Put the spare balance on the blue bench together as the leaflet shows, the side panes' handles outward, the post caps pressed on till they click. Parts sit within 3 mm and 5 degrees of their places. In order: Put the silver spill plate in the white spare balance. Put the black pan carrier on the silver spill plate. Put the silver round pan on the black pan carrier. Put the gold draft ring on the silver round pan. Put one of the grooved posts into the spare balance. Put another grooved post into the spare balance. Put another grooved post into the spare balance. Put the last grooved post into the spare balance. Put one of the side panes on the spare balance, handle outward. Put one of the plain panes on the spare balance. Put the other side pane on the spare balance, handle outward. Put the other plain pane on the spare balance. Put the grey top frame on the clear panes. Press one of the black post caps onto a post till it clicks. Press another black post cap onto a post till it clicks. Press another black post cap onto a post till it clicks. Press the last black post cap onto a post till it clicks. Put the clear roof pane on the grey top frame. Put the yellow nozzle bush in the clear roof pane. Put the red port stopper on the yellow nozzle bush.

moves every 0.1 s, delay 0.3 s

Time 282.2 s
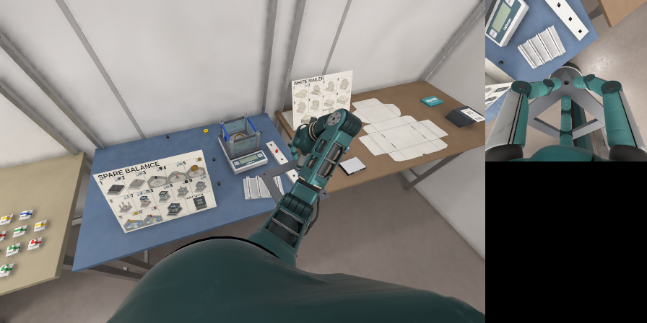C554 R553642355500600501563501423029t500481650i519511650m476514652e532620297

B521501498
B530500497
B539500496
B547500497
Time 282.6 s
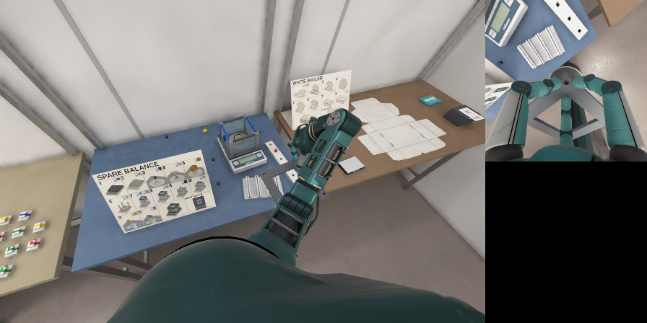C554 R553641355500600500563500423029t500481650i519511650m476514652e533620295

B554500498
B560500498
B564500498
R499500502 B568500499
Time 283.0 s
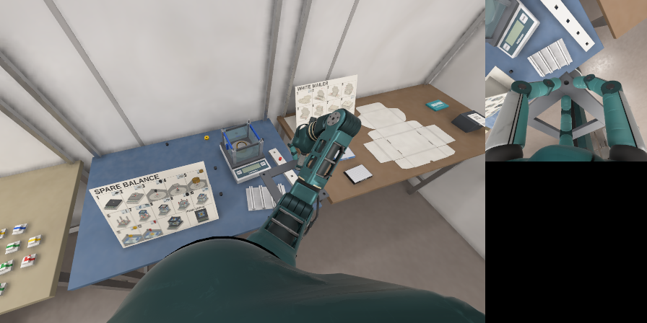C554 R553641355500600500563500423029t500481650i519511650m476514652e533620294

B570500499
B571500499
B570500499
B568500500
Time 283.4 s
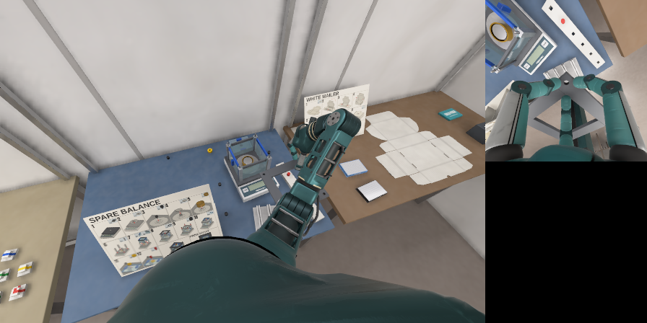C554 R553642355500600500563500423029t500481650i519511650m476514652e534620292

B565500500
B560500500
B555500499
B548500499
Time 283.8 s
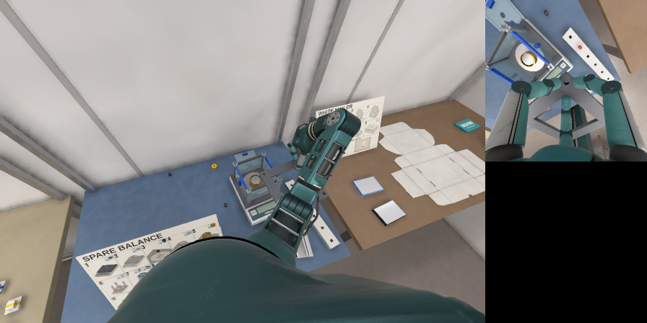C554 R553642354500600500563500423029t500481650i519511650m476514652e534620292

B540500500
B531500500
B523500500
B513500500
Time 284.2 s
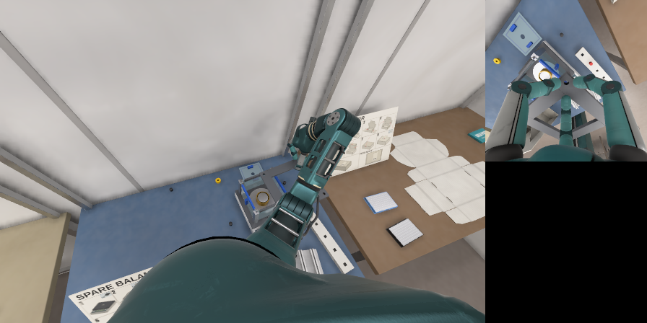C554 R553642354500600500563500423029t500481650i519511650m476514652e533620293

hold
hold
hold
hold
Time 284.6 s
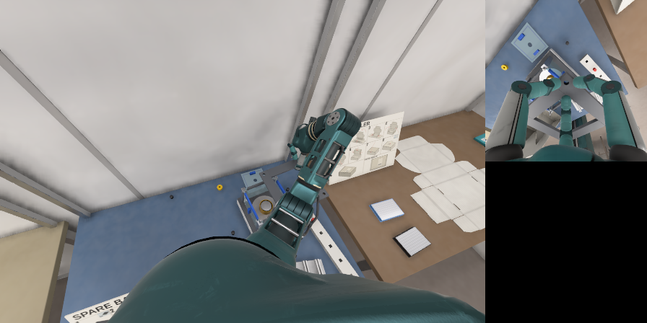C554 R553642354500600500563500423029t500481650i519511650m476514652e533620294

hold
hold
hold
hold
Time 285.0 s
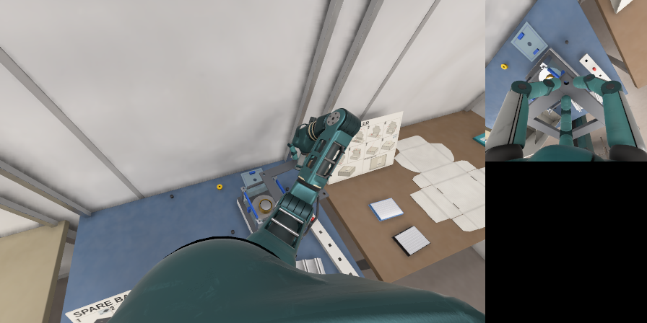C554 R553642355500600500563500423029t500481650i519511650m476514652e532620296

hold
R486510500
R470522503500499500500
R460532504
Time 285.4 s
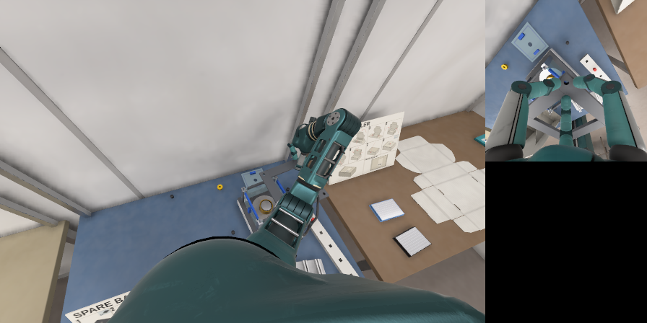C554 R553642355500600500563500423029t500481650i519511650m476514652e533620295

R460535504500499500500
R471534502
R485529500
R495517499500500501500
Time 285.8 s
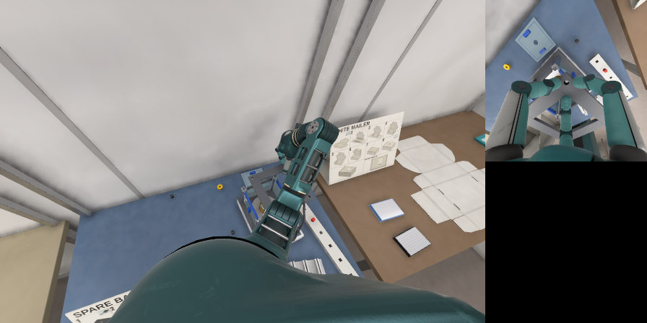C554 R540652356500600501564500423029t500481650i519511650m476514652e525626293

hold
hold
hold
R499499500
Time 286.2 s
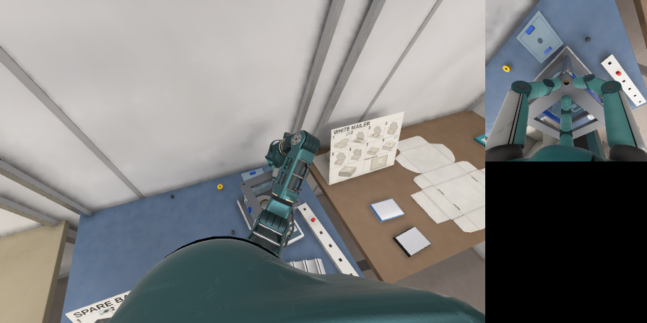C554 R534662356500600501564501423029t500481650i519511650m476514652e519632289

hold
hold
hold
R501508500498500502500
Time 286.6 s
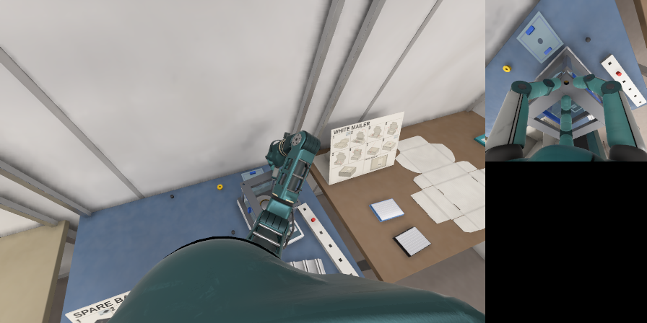C554 R534662356500600501564501423029t500481650i519511650m476514652e519632288

R501516501496500503500
R500513500
R500505500
R500503500
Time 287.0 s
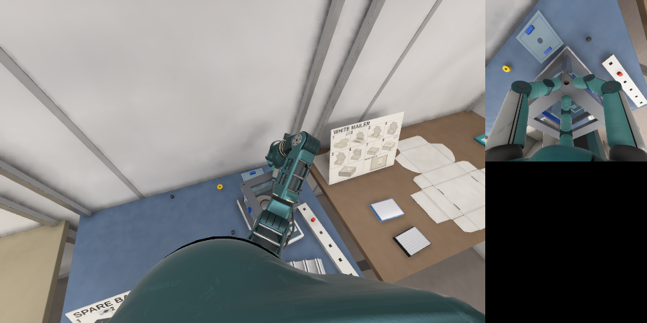C554 R535665356498600500564501423029t500481650i519511650m476514652e519632288

R500504499
hold
hold
hold
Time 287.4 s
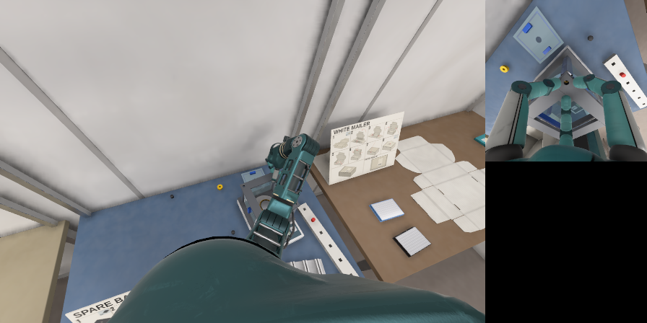C554 R535668357497600498564500423029t500481650i519511650m476514652e519632288

R500506500
R500512500
R500509500
hold
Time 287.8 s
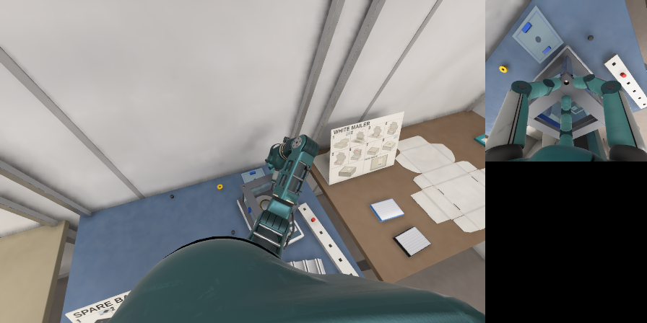C554 R535668356497600498564500423029t500481650i519511650m476514652e519632288

hold
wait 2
R500501500500500500500t500523486i470483478m536479475
Rt500507495i485491492m520488489
Rt500488502i505503501m499500499
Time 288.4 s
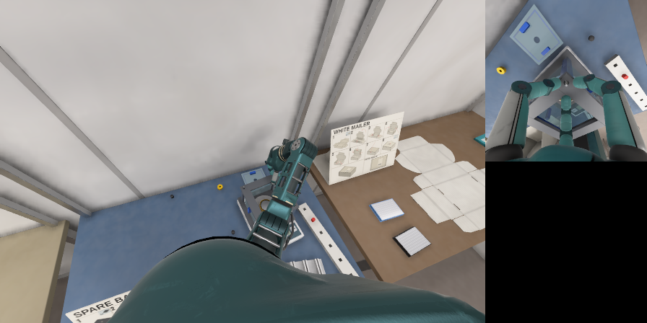C554 R535672357497600498564500423029t500481650i519511650m476514652e519633288

Rt500481503i513508503m491505501
Rt500479504i516509503m489506501
Rt500488501m489507501
Rt500497500i504503500m496502500
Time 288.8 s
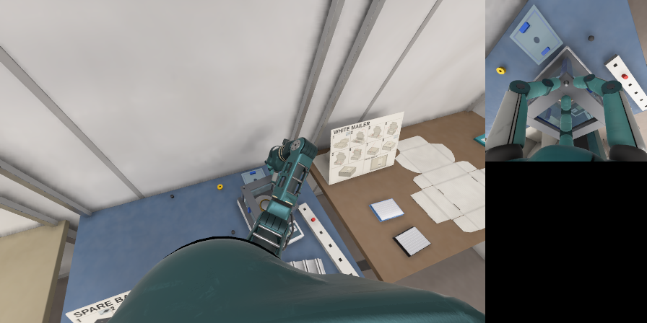C554 R535672357498600498564500423033t500477650i520512650m476514651e519633288

Rt500501500
R499495499i499499500m502499500
R499487500
R500485500
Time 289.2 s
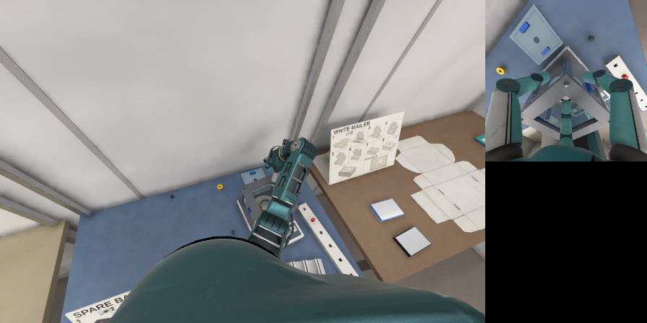C554 R535672356497600498564500423062t500461652i534520653m466520653e519633287

R500491500
R500498500
hold
hold
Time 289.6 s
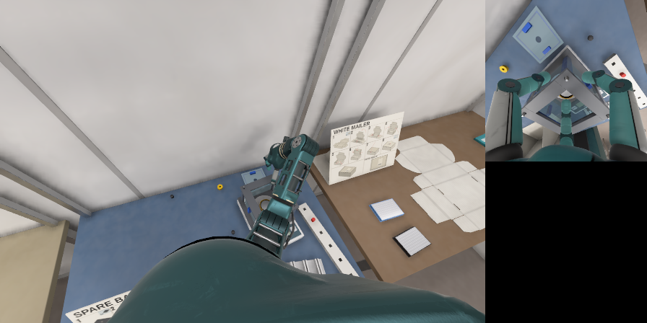C554 R535668356498600498564500423059t500462653i533519653m467519652e519632288

hold
R511495504503500498500t500506500i495497500m505497500
R523491509507500496500t500512500i490494500m510494500
R532492513509500495500t500513500i489494500m510494500
R537498515510500494500t500502499i498499499m502499499
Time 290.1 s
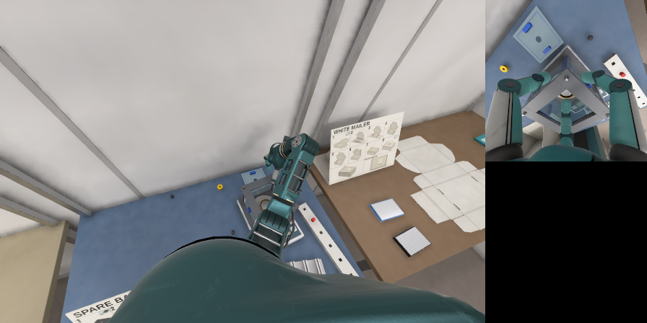C554 R535667357498600498564500423059t500462653i533519653m468519652e519632289

R537508516511500494500t500510496i487493495m513493495
R533516515510500494500t500503500i497499500m502499500
R526517512508500495500i498499501m502499501
R518513509507500496500t500503499i494497498m506497498
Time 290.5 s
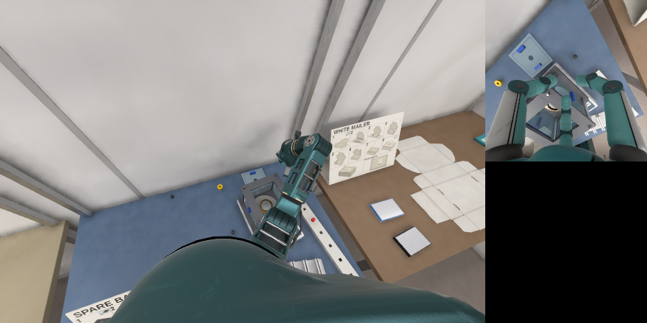C554 R549665363505599512565506424038t500473652i524514652m476514652e524630289

R510507505t500518491i477487487m523487487
R503503501t500503499i497498499m503498499
Rt500507498i492496497m507496497
Rt500489506i512507507m487507507
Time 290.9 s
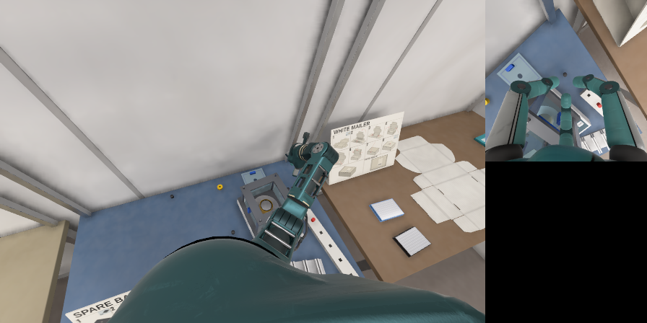C554 R559671368511597523565510425022t500480651i516509650m484509650e527629288

Ri510506505
R499504500e500505500
R500511500e500512500
R500519500t500499500e500519500
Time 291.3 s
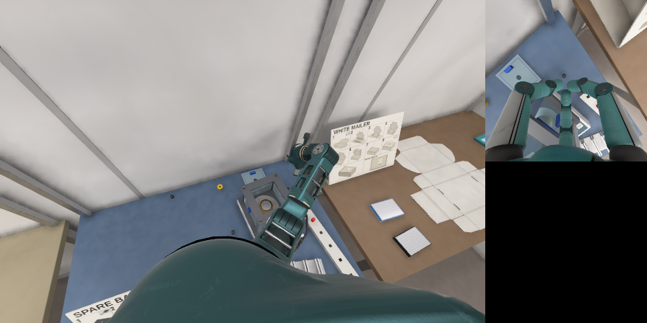C554 R560672368512597523565510425014t500483651i512507650m487507650e527629288

R500525500e500522500
R500528500e499523499
R500524500e500522499
R500521500e500521500
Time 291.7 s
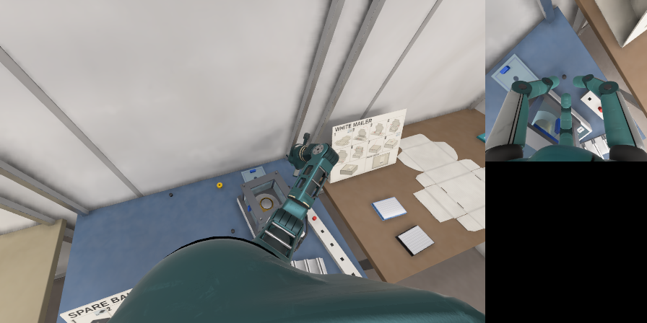C554 R560672368512597523565510425028t500478653i519511652m481511652e527628288

R500520500e500521500
R500520500e500521500
R500519500e500521500
R500514500e500520501
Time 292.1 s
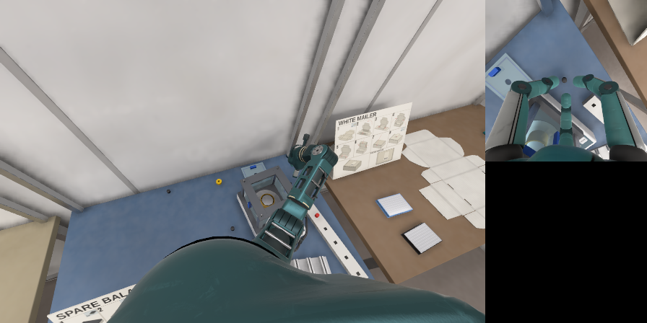C554 R560673368512597523565510425028t500478653i519511652m481511652e527628288

R500507500e500512501
hold
hold
hold
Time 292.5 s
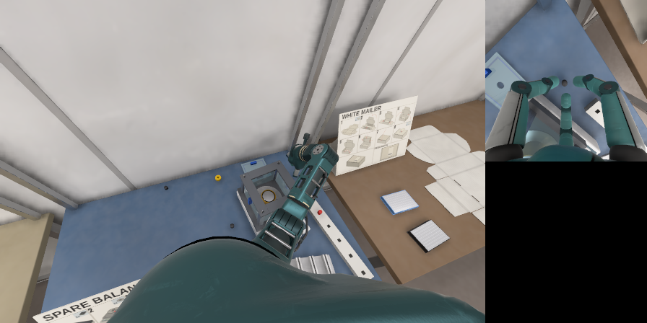C554 R560672368512597523565510425028t500478653i519511652m481511652e527628288

hold
R504501499498488496500
R508500498496475493500
R511499497496468491500
R513500496495465490500
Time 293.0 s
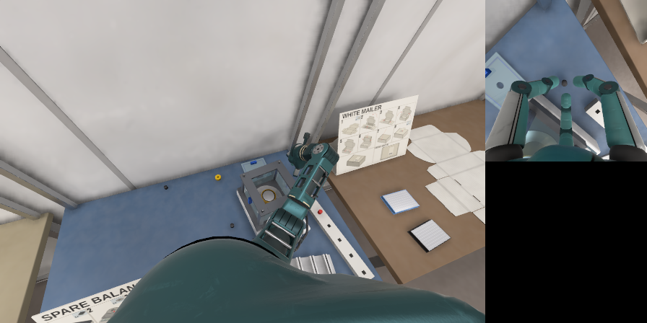C554 R560671368512597523565510425028t500478653i519511652m481511652e527629288

R513500496495463489500
R512499496495462489500
R512499496495463490500
R512499497495463490500
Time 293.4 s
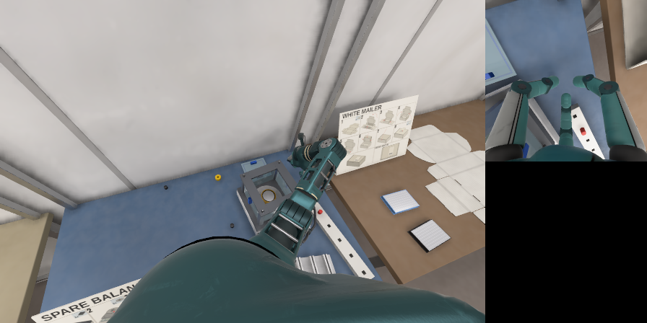C554 R564672367514596523591496459028t500478653i519511652m481511652e533622293

R512499497496463489500
R512499498497462489500
R512499498497462489500
R511499498497462489500
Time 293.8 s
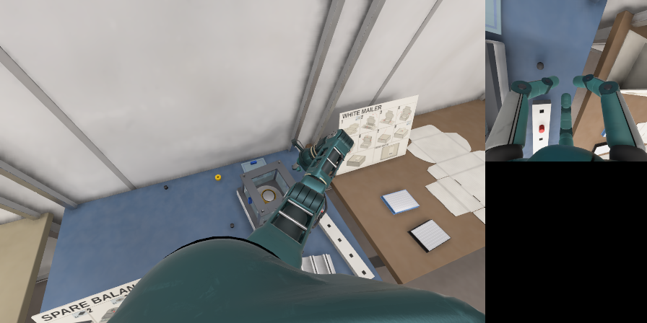C554 R569671365516596525598482506028t500478653i519511652m481511652e538612300

R510500498497462489500
R509500499497463490500
R506501499497463491500
R503502500496462491500
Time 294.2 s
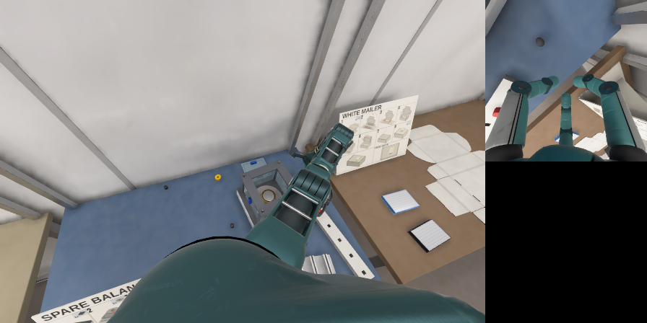C554 R574671364516594530576469557028t500478653i519511652m481511652e540604304

R498503500494462491500
R494503501493462492500
R490503501492463493500
R487504501492463493500
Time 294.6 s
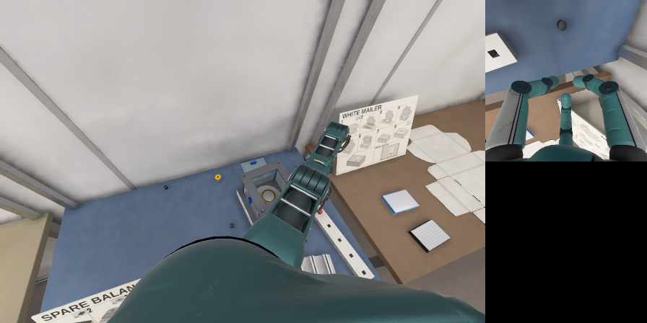C554 R578672364511594534522465591028t500478653i519511652m481511652e539603306

R485505500491462494500
R484505500491462494500
R483505501492462495500
R482507501492463496500
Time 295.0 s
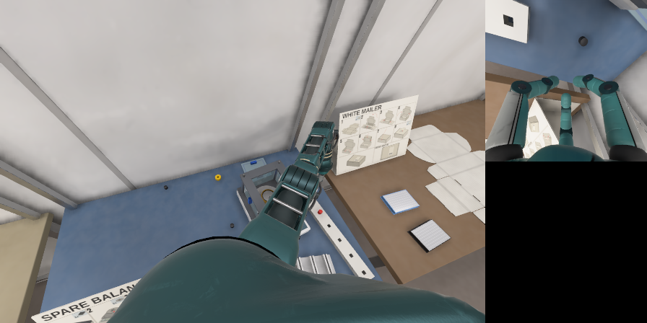C554 R574673364504596527466475591028t500478653i519511652m481511652e533606307

R482507501492463496500
R482508501492462496500
R482510501493462496500
R483513501493463497500
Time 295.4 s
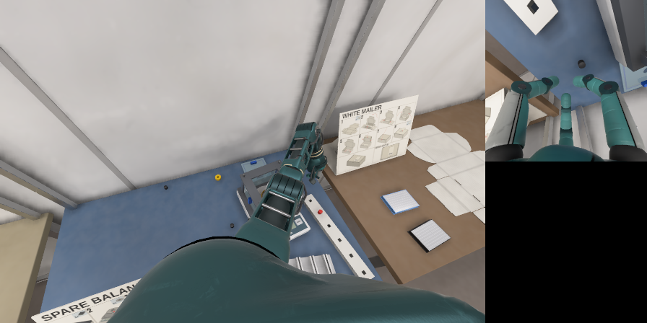C554 R567675364499599515421490561028t500478653i519511652m481511652e526613306

R487517501495472498500
R492520501497483499500
R496515500499492499500
hold
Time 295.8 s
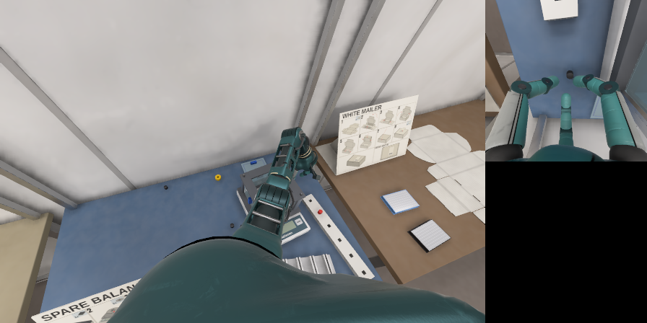C554 R559680364499600503401499510028t500478653i519511652m481511652e519621302

hold
hold
hold
R501506500
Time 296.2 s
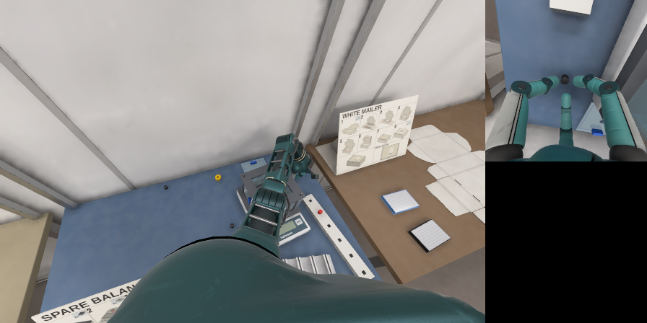C554 R557685364500600500400500494028t500478653i519511652m481511652e517623301

R502512501500500501500
R502513501
R501510501
R500506500
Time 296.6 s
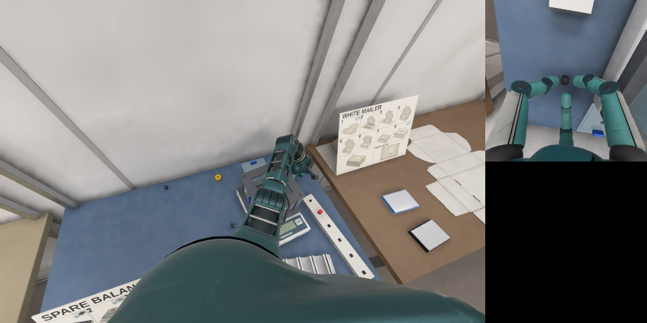C554 R558687364500600500400500494028t500478653i519511652m481511652e517622301

hold
hold
Rt500503500i498499500m502499500
Rt500505500i496497500m504498500
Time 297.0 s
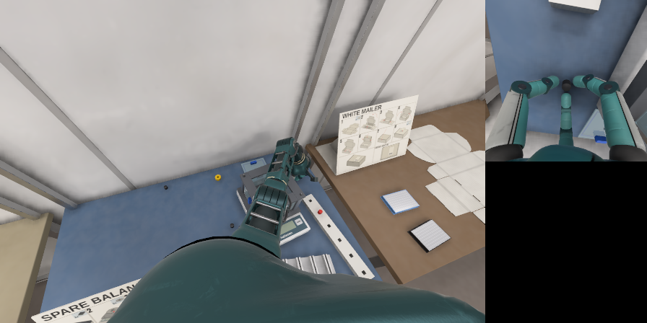C554 R558691364499600500400499494028t500478653i519511652m481511652e518621302

Rt500505500
Rt500505500i495497500m504497500
Rt500505500i495497500m504497500
Rt500505500i495497500m504497500
Rt500505500i495497500m505497500
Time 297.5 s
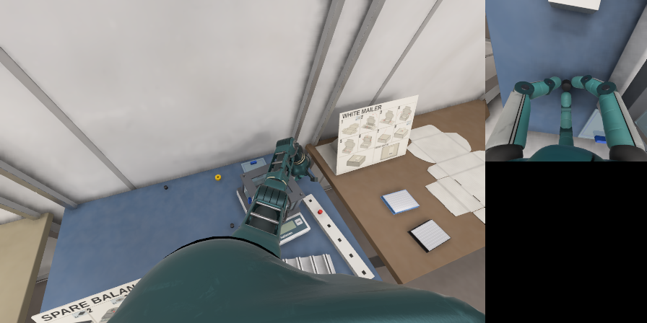C554 R558691364499600500400499494021t500482653i516509653m483510652e518621302

Rt500504498i495497497m505497497
Rt500509494i487493492m512493492
Rt500515491i481489486m519489487
Rt500516491i480489486m520488487
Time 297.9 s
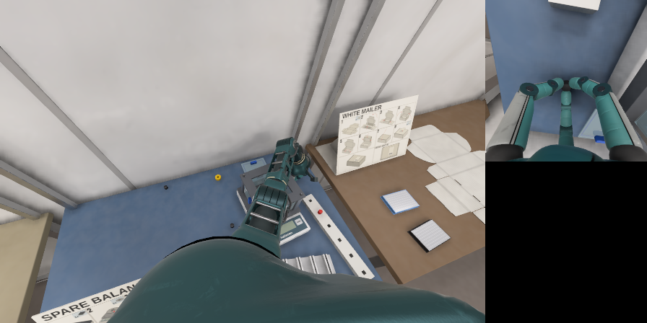C554 R558691365499600500400499494013t500486653i513507654m486508653e518621302

Rt500515492i481489487
hold
hold
R500489500
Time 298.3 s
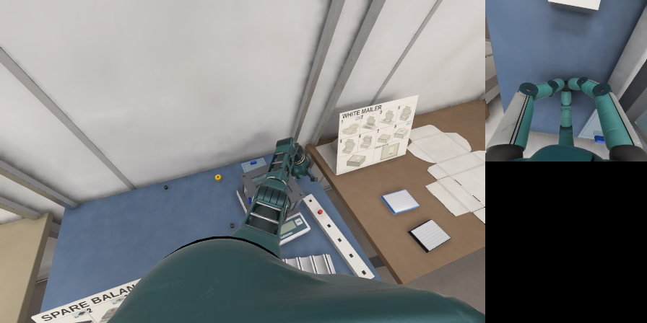C554 R558691364499600500400499494010t500487652i511506652m487507652e518621302

R501476500
R501462501500499500500
R502452502500498500500
R503446502500498500500
R503445502500498500500
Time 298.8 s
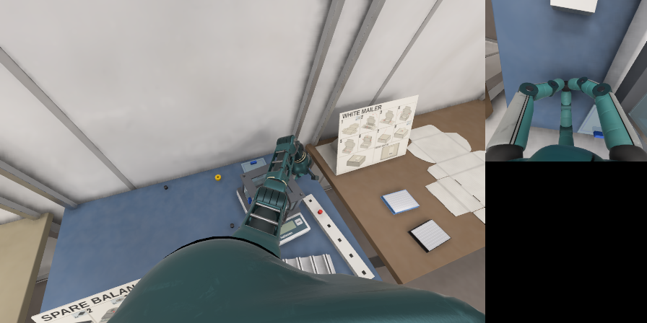C554 R558686364499600500400499494010t500487652i511506652m487507652e518622301

R503445502500497501500
R503445502499497501500
R503444502499497500500
R502446502500497500500
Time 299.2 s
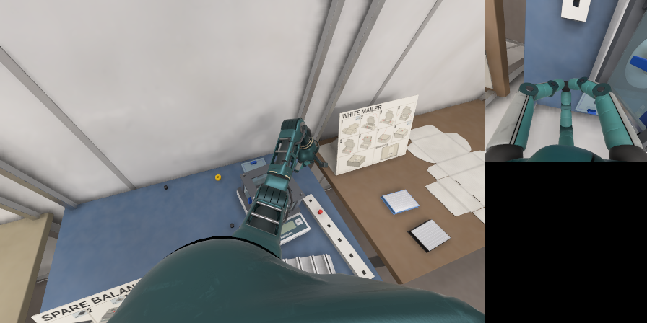C554 R559664365500600501400500491010t500487652i511506652m487507652e519620303

R502455501
R502466501500498501500
R501481501
hold
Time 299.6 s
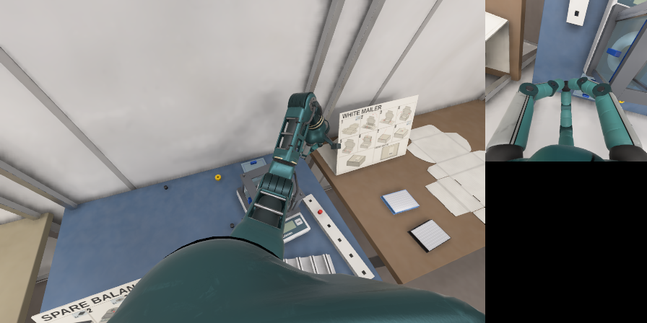C554 R560641366499600501401500487010t500487652i511506652m487507652e522613308

hold
hold
B499500499
B494500493
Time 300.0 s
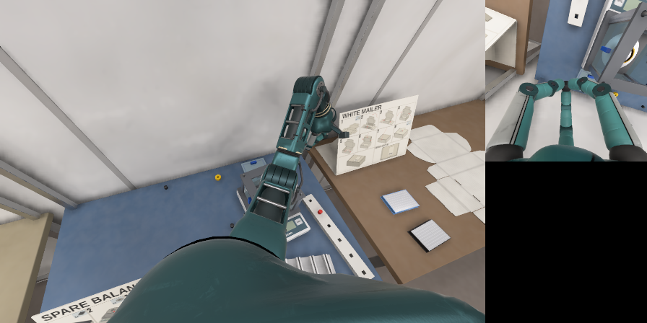C554 R561631366499600501401499485010t500487652i511506652m487507652e523608311

B483500481
R502499497 B469501466
B457502453
B448503443
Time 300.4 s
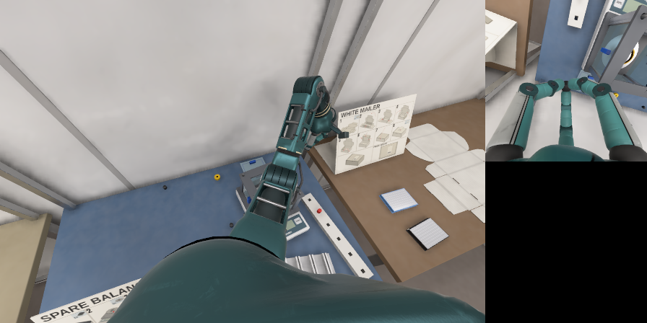C554 R561632366499600501401499485010t500487652i511506652m487507652e524608310

R503498495 B441503437
B437504432
B435504429
B436504430
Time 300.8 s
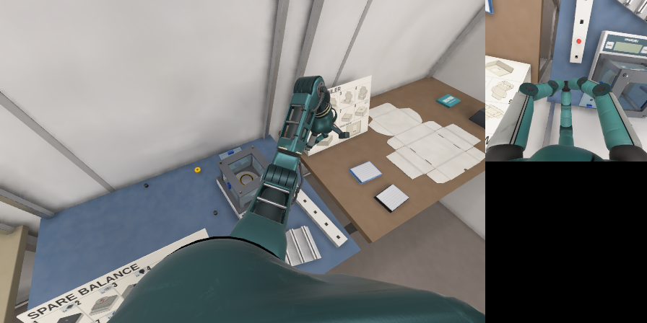C554 R561632366499600501401499485010t500487652i511506652m487507652e520608314

B439504434
B446503441
Ri482490488m520488487 B454502451
B465502463
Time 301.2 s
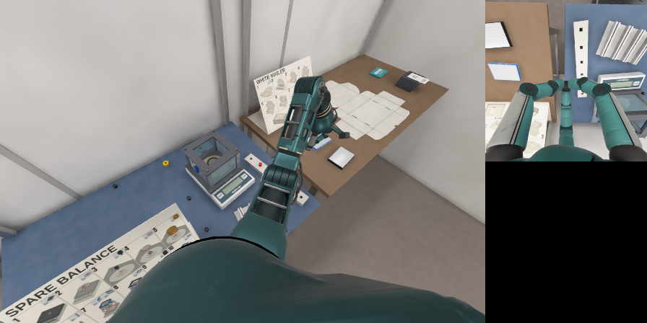C554 R561632366498600501401499485010t500487652i511506652m487507652e520608314

R496501504 B477501475
B490501491
R496501505 B498501504
B501501515
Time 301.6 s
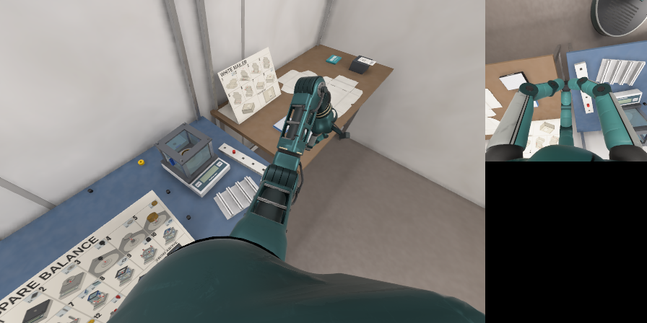C554 R561631367498600501401498485010t500487652i511506652m487507652e522608314

R498501502 B501501526
B500501537
R499499498 B500501548
B500501558
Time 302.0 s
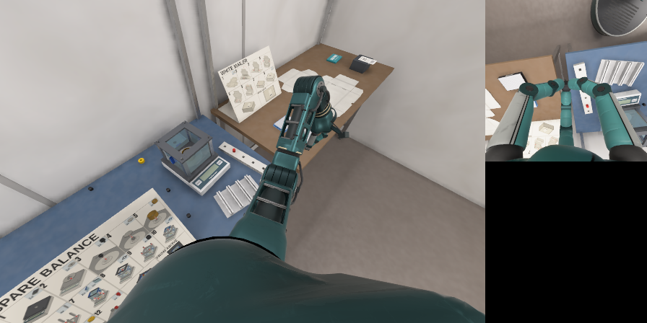C554 R560631366498600501401499485010t500487652i511506652m487507652e524608310

B500501566
B500501572
R499500501 B500501576
B500501578
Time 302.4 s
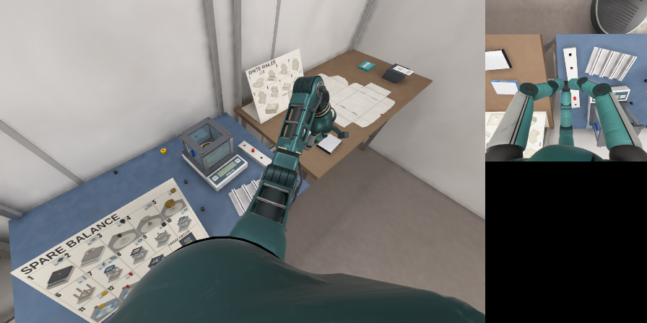C554 R560631367498600501401499485010t500487652i511506652m487507652e523608312

R499499499 B499501579
B499501579
B499501577
B500501573
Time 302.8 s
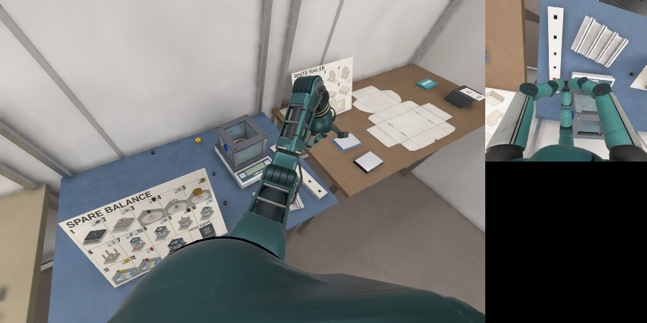C554 R560631367499600501401499485010t500487652i511506652m487507652e523608311

B500501566
Ri481491488m520487486 B499501557
R501500499i481491488m520487486 B499501548
Ri481491488m520487486 B499501539
